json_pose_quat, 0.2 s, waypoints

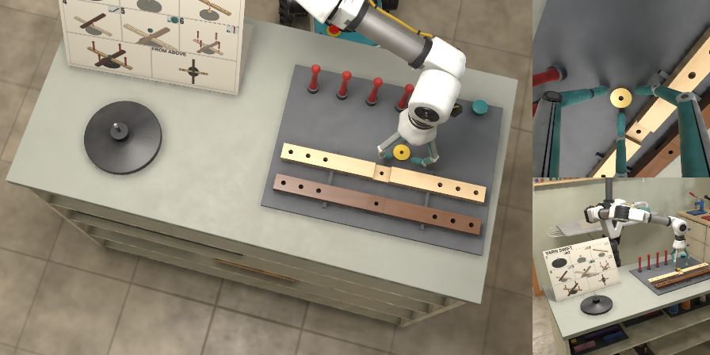R 671 21 27, 0 0 -100, 98 -22 0, 52, tips 0 -32 199, 28 16 199, -28 16 199. Base. Camera 1151 -298 1422, -29 0 -96, 4 100 -1
{"arm": {"position": [0.671, 0.021, 0.027], "rotation": [0.001, 0.780, 0.625, 0.000], "gripper": 0.052, "thumb": [0.000, -0.032, 0.199], "index": [0.028, 0.016, 0.199], "middle": [-0.028, 0.016, 0.199]}, "base": [0.000, 0.000, 0.000]}

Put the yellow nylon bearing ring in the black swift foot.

{"arm": {"position": [0.671, 0.022, 0.023], "rotation": [0.002, 0.780, 0.625, 0.001], "thumb": [0.000, -0.032, 0.200], "middle": [-0.028, 0.016, 0.200]}}
